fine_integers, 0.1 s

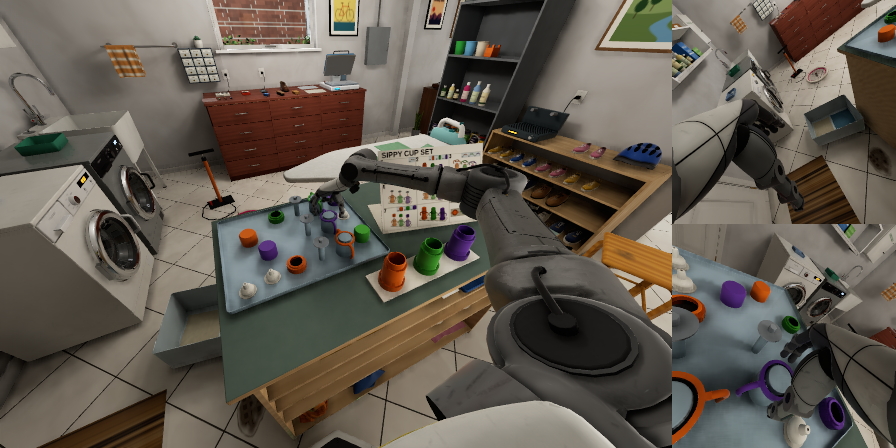R 727 -312 76, 0 0 -100, 68 74 0, 75, tips 11 5 134, 25 97 136, 7 96 135, -11 43 71. L 425 524 250, 0 0 -100, -100 0 0, 104, tips 9 10 133, 25 -112 135, 6 -113 135, -11 -113 131. Base. Head -27 40. Camera 130 -38 580, 68 -35 -65, -45 -89 0
72681,-31223,7632,-11417,-29232,-17,7528,1117,541,13410,2533,9735,13571,709,9644,13544,-1091,4311,7097,42512,52429,25040,22222,-22193,-39,10370,877,990,13310,2490,-11247,13484,649,-11256,13531,-1138,-11328,13127,0,0,0,-4716,6992

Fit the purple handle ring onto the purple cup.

72680,-31224,7054,-11425,-29244,-16,7233,1097,666,13412,2532,9482,13568,689,9296,13543,-1093,4310,7106,42491,52435,25046,22218,-22188,-32,10370,877,990,13310,2490,-11247,13484,649,-11256,13531,-1138,-11329,13127,-1,-1,0,-4713,6993
